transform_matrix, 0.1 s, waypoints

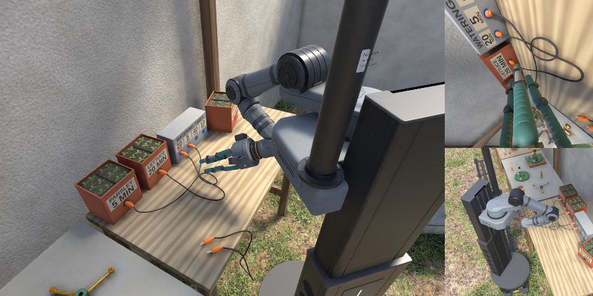R 353 335 905, 43 77 -47, 1 -53 -85, 32. Base. Camera -386 442 1590, 75 -17 -63, -26 -97 -4
matrix: 0.901 0.011 0.433 0.353 -0.362 -0.529 0.768 0.335 0.237 -0.849 -0.473 0.905; gripper: 0.032
base: 0.000 0.000 0.000

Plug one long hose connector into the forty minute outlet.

matrix: 0.983 0.068 0.172 0.248 -0.116 -0.497 0.860 0.332 0.144 -0.865 -0.480 0.895; gripper: 0.033
base: 0.000 0.000 0.001
